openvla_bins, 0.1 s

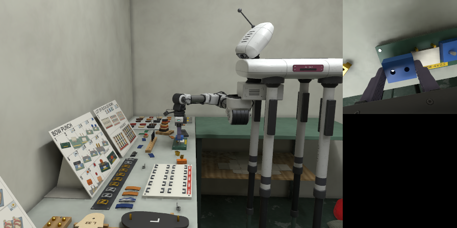R 48 131 1690, 0 98 18, 8 -18 98, 53. Base. Camera 516, -1 -98 -18

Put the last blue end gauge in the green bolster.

128 130 128 128 128 128 100 128 128 128
